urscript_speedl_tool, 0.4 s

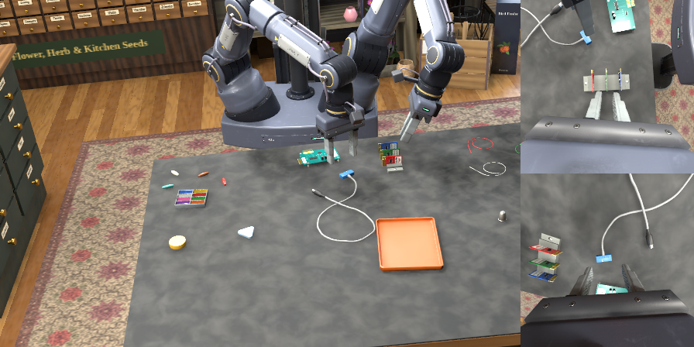R 105 979 1566, 0 100 0, -89 0 -45, 54. L 269 967 1615, -40 91 2, 9 2 100, 20. Camera 1041, -5 54 84, 100 10 0

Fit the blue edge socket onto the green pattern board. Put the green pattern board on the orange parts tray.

speedl(in_tool([0.014, -0.016, 0.033, -0.01, 0.00, -0.08]), a=5) # right
rq_move(131) # right
speedl(in_tool([-0.002, 0.003, 0.030, 0.05, 0.05, -0.22]), a=5) # left
rq_move(209) # left
